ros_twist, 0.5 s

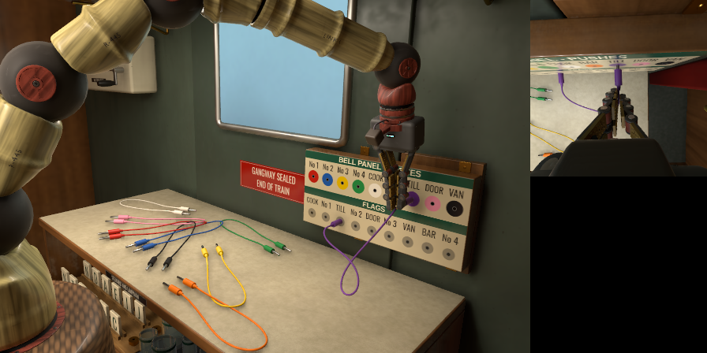R 768 -95 224, 19 8 -98, 34 -94 -1, 3. Base. Camera 156 -710 486, 43 87 -25, 90 -44 1

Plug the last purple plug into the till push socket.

twist: {linear: {x: 0.033, y: 0.013, z: 0.001}, angular: {x: 0.00, y: 0.00, z: 0.00}}
gripper: {position: 0.000}
cmd_vel: {linear: {x: -0.001, y: 0.000}, angular: {z: -0.001}}
